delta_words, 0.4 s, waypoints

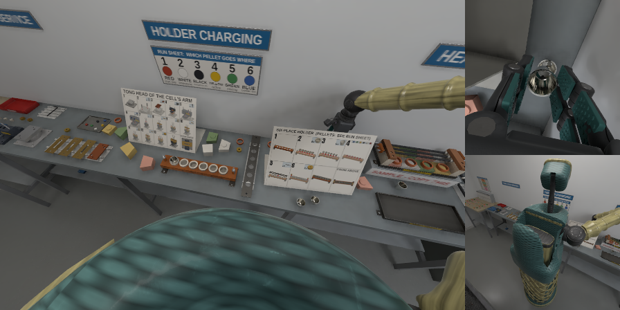R 498 659 569, 1 100 -1, 21 1 98, 34. Base. Camera 1636, 0 81 59, 100 0 0

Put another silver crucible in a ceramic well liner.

R left 146 up 6 away 23 close 5 B500500500
